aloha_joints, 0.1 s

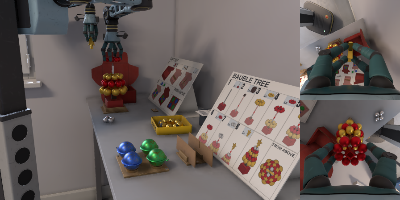R joints 89 21 -97 88 -91 82 62, 483 -41 1039, 0 0 -100, -100 -8 0, 74, tips 19 -45 131, 19 46 131, -19 46 131, -19 -45 131. L joints 83 31 -72 80 -99 103 70, 544 158 1130, -1 0 -100, 92 39 -1, 5, tips 19 12 130, 19 -9 130, -19 -11 130, -19 10 130. Torso joints 824. Base. Camera -596 -904 1168, 83 49 -25, 51 -86 0
[1.444, 0.545, -1.259, 1.396, -1.721, 1.794, 1.220, 0.05, 0.019, 0.012, 0.130, 0.019, -0.009, 0.130, -0.019, -0.011, 0.130, -0.019, 0.010, 0.130, 1.548, 0.364, -1.699, 1.530, -1.585, 1.433, 1.090, 0.66, 0.019, -0.045, 0.131, 0.019, 0.046, 0.131, -0.019, 0.046, 0.131, -0.019, -0.045, 0.131, 0.824, 0.000, 0.000, 0.000]

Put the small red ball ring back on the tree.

[1.444, 0.545, -1.259, 1.396, -1.721, 1.794, 1.220, 0.00, 0.019, -0.011, 0.118, 0.019, 0.028, 0.101, -0.019, 0.029, 0.098, -0.019, -0.029, 0.099, 1.523, 0.358, -1.714, 1.517, -1.606, 1.407, 1.087, 0.53, 0.019, -0.032, 0.131, 0.019, 0.025, 0.130, -0.019, 0.026, 0.130, -0.019, -0.025, 0.130, 0.824, 0.000, 0.000, 0.000]
